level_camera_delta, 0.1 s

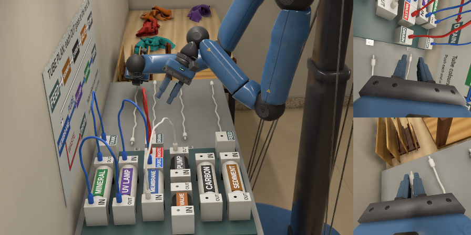R -183 797 1805, -5 63 78, 99 14 -6, 13. L -57 668 1363, -51 78 -37, -84 -54 0, 29. Base. Camera 848, -1 48 88, 100 3 0

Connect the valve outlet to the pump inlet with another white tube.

R501492498487505512488 L500500500500500500500 B500500500
